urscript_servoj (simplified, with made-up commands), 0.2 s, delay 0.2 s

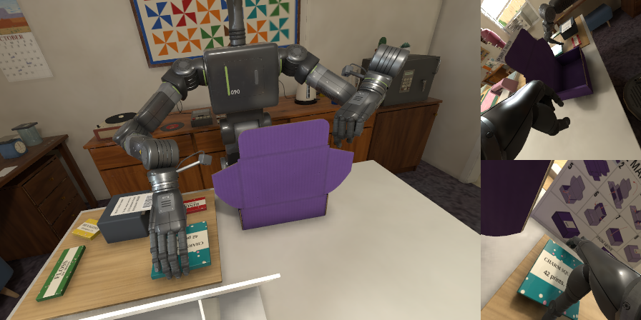R joints 52 41 -48 86 42 -68 31, 594 -262 39, 0 0 -100, 100 5 0, 96, tips 15 -34 109, 21 127 110, 4 128 111, -12 128 107, -30 123 86. L joints 47 39 -20 103 80 -99 -29, 452 210 165, 0 0 -100, -34 94 0, 14, tips 15 -27 125, 15 -67 125, 6 -43 74, -10 -40 66, -21 -39 60. Torso joints 340. Base. Camera 976 -146 458, -87 9 -49, 16 98 -10
right: servoj([0.9121, 0.7086, -0.8459, 1.4962, 0.7303, -1.1834, 0.5358])
right: rq_move(0)
right: set_thumb([0.015, -0.034, 0.109])
right: set_index([0.021, 0.127, 0.110])
right: set_middle([0.004, 0.128, 0.111])
right: set_ring([-0.012, 0.128, 0.107])
right: set_little([-0.030, 0.123, 0.086])
left: servoj([0.8211, 0.6743, -0.3419, 1.7997, 1.4001, -1.7233, -0.5070])
left: rq_move(219)
left: set_thumb([0.015, -0.027, 0.125])
left: set_index([0.015, -0.067, 0.125])
left: set_middle([0.006, -0.043, 0.074])
left: set_ring([-0.010, -0.040, 0.066])
left: set_little([-0.021, -0.039, 0.060])
set_torso([0.340])
set_base([0.000, 0.000, 0.0000])

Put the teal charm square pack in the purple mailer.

right: servoj([0.8969, 0.7033, -0.8494, 1.4862, 0.7181, -1.1641, 0.5376])
right: set_thumb([0.015, -0.033, 0.109])
right: set_ring([-0.013, 0.128, 0.107])
right: set_little([-0.030, 0.124, 0.086])
left: rq_move(220)
left: set_middle([0.007, -0.043, 0.073])
left: set_ring([-0.010, -0.040, 0.065])
left: set_little([-0.021, -0.039, 0.059])
set_base([0.000, 0.000, -0.0003])
